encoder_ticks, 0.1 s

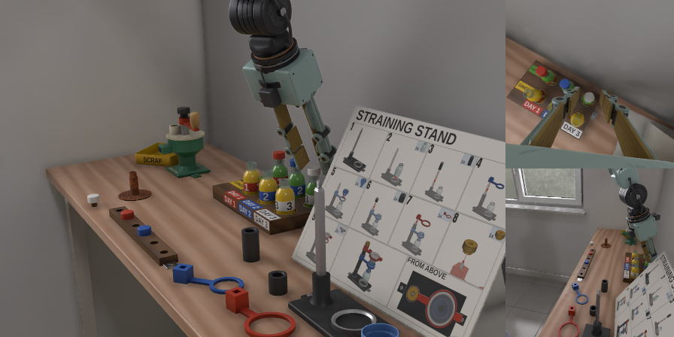R joints -22 61 87 -1 7 1, 972 381 129, 39 15 -91, 37 -93 0, 55. Torso joints 260. Base. Camera 230 -920 554, 40 87 -28, 90 -43 -5
1797,2740,3043,2038,2128,2059,55,260,0,0,2048

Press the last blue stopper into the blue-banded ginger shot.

1797,2740,3043,2038,2127,2059,55,260,0,0,2048
